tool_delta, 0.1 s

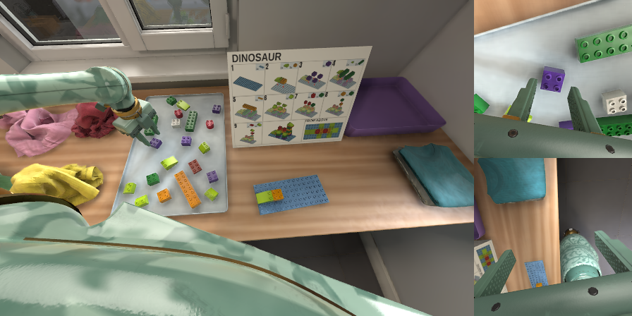R 558 151 72, 0 100 0, 24 0 -97, 110. L -304 455 337, 1 100 0, 40 -1 92, 44. Base. Camera 507, 0 87 48, 100 0 0

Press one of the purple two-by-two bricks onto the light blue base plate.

R500500500 L501500502500500501500 B500500500
